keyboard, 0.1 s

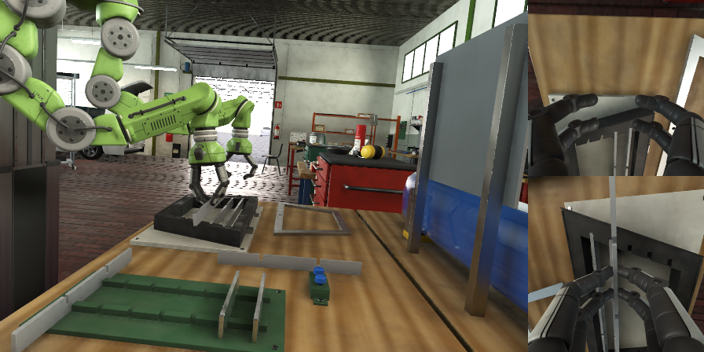R -123 192 983, 14 99 -2, -99 14 7, 0, tips 18 -9 146, 18 8 147, -18 8 146, -18 -9 146. L -84 187 1388, 0 100 1, 100 0 -7, 46, tips 18 31 131, 18 -31 131, -18 -31 131, -18 31 131. Base. Camera 288, 1 12 99, 100 -8 0

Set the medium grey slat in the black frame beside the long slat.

R> a2 w22 x1 L> x1
